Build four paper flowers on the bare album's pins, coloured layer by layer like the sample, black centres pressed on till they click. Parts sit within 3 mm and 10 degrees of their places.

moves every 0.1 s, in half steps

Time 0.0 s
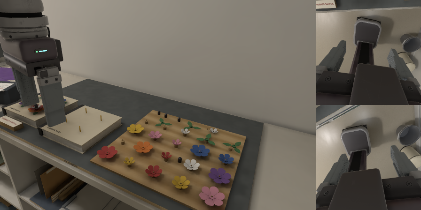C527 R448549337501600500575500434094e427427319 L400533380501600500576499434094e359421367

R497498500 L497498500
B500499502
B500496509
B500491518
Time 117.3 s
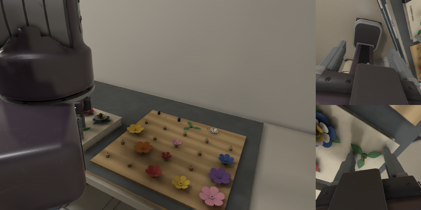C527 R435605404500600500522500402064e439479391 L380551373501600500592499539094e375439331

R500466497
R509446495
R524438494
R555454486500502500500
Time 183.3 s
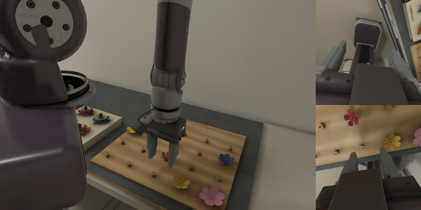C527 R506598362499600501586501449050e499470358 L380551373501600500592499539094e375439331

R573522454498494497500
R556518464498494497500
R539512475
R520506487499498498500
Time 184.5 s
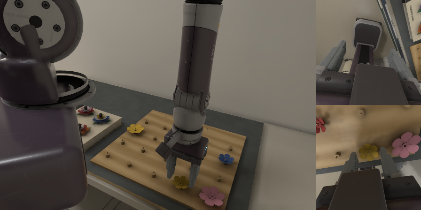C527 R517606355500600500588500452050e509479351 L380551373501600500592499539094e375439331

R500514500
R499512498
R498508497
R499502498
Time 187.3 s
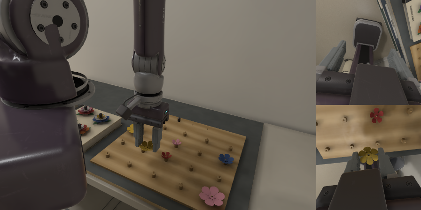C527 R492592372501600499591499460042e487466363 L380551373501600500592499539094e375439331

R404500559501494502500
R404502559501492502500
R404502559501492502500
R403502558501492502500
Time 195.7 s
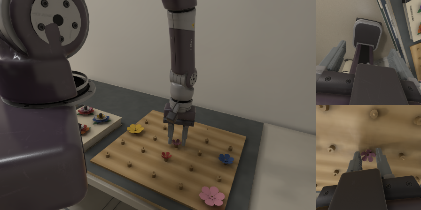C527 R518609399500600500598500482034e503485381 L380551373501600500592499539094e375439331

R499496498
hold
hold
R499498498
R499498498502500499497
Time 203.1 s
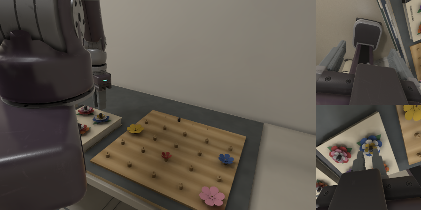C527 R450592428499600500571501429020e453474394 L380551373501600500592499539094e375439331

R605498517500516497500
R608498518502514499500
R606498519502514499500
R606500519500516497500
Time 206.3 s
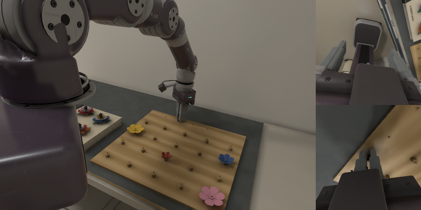C527 R525611443500600500537500407011e497511395 L380551373501600500592499539094e375439331

hold
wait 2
R500484497
R500466497
R498442497
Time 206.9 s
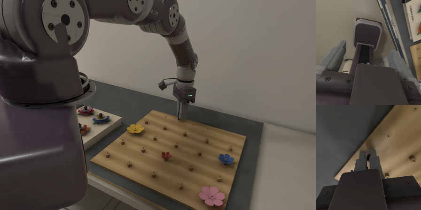C527 R526608443500600500537500407011e497508395 L380551373501600500592499539094e375439331

R491428495
R467426490
R439434487
R412456482
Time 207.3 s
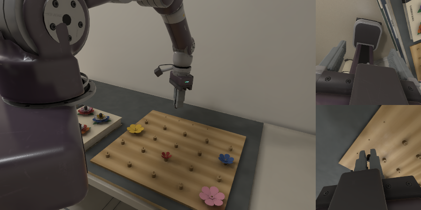C527 R519594442500600501537501407011e494492394 L380551373501600500592499539094e375439331

R400480479
R396494477
R396498477
R396498477
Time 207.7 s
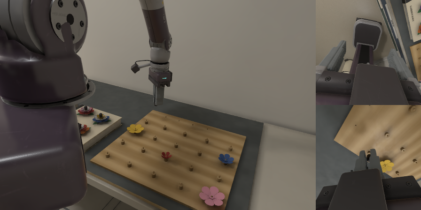C527 R498591438500600501537500407011e482482394 L380552373501600500592499539094e375439331

R393498477
R393498477500500500500
R394498478
R394498478498500501500
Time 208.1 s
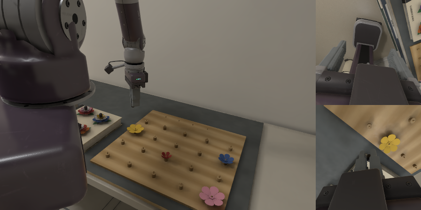C527 R476592434501600501537500407011e469476395 L380551373501600500592499539094e375439331

R394498478
R394498478
R394498478
R396498477
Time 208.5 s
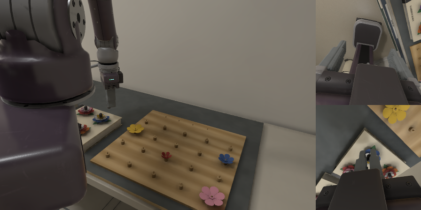C527 R455591429500600500537500407011e455474394 L380551373501600500592499539094e375439331

R394498478
R394502478
R397508478500500500500
R406512480
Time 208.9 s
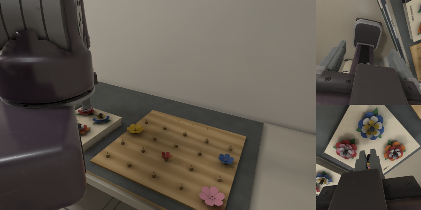C527 R433592425501600500537500407011e441474392 L380551373501600500592499539094e375439331

R419512484
R437510488
R457508490
R478504494
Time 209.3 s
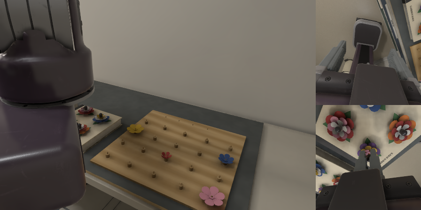C527 R419595423501600500537500407011e432477390 L380551373501600500592499539094e375439331

hold
hold
R500498497
hold
hold
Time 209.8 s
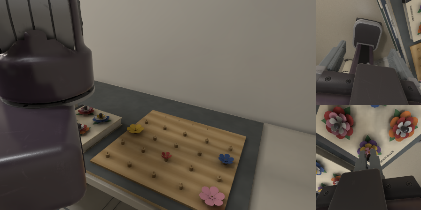C527 R419595422500600500537500407011e432477390 L380551373501600500592499539094e375439331

R499504498
R500508497
R500510497
R500508497
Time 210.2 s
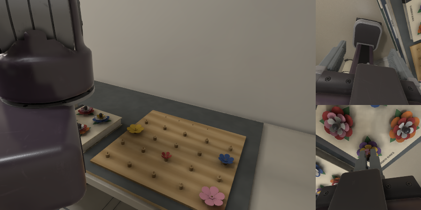C527 R419597422500600500537500407011e431479391 L380551373501600500592499539094e375439331

R499506498
R499506498
R500510497
R500512497
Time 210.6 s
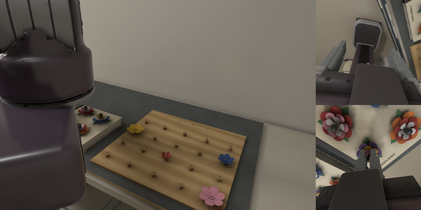C527 R419599422500600500537500407011e431480391 L380551373501600500592499539094e375439331

hold
R499502498
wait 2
R499506498
R500514497
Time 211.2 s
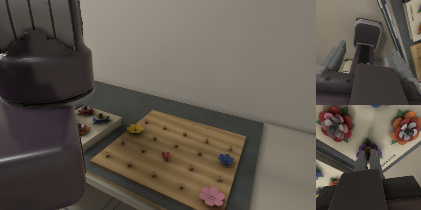C527 R419600422500600500537500407011e431481392 L380551373501600500592499539094e375439331

R500520497
R499522498
R499524498
R499522498
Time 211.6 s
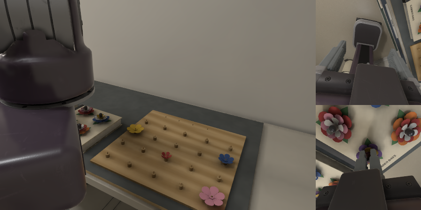C527 R419600422500600500537500407011e431482392 L380551372501600501592499539094e375439331

R500514497
R500506497
R499502498
R499500498
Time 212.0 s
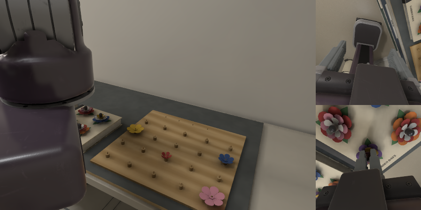C527 R419600422500600500537500407011e431482392 L380552373501600500592499539094e375439331

R499498498
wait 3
R499496498
hold
hold
R499496498500500500510
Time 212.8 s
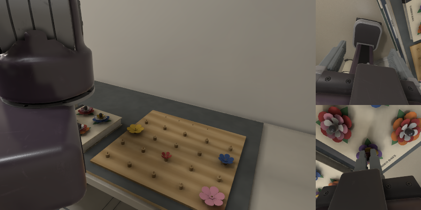C527 R419600422500600500537500407012e431481392 L380551373501600500592499539094e375439331

R499496498500500500509
hold
R500498497
hold
R500498497
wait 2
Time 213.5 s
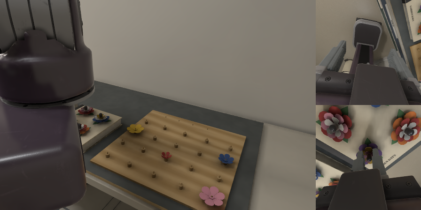C527 R418600422500600500537500407020e431481392 L380551373501600500592499539094e375439331

R500484497
R500468497500500500540
R499450493500500500540
R499438483500500500540
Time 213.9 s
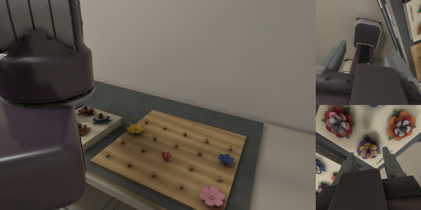C527 R418592422500600500537500407073e432476390 L380551373501600500592499539094e375439331

R500438457500500500534
R499446433
R501454416
R501462413
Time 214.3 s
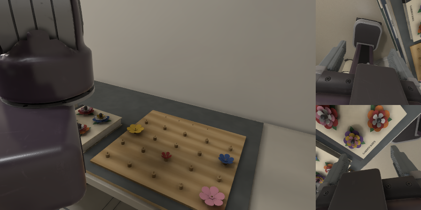C527 R419581408500600501537501407094e432463380 L380551373501600500592499539094e375439331

R502468420
R500474432
R500482447
R500486464
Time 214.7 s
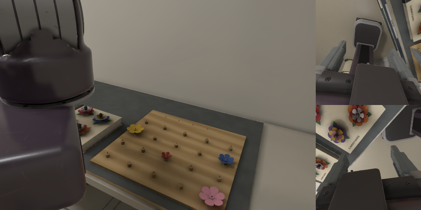C527 R418577395500600501537501407094e432456372 L380551373501600500592499539094e375439331

R501492479
hold
hold
hold
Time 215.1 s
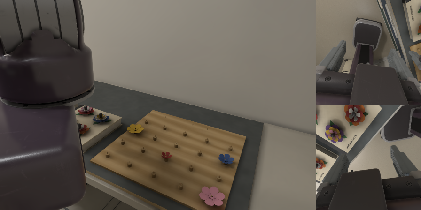C527 R419576394500600500537500407094e432455370 L380551373501600500592499539094e375439331

hold
hold
hold
hold
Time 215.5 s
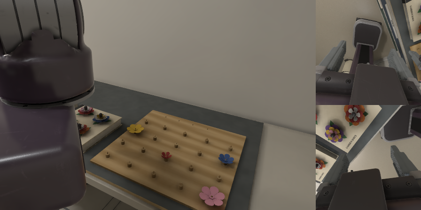C527 R419576394500600500537500407094e432455370 L380551373501600500592499539094e375439331

hold
hold
hold
hold
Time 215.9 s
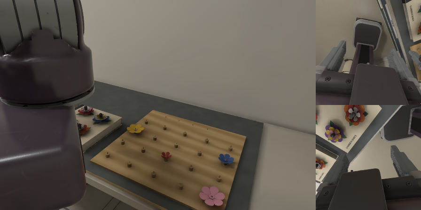C527 R419576394500600500537500407094e432455370 L380551373501600500592499539094e375439331

done
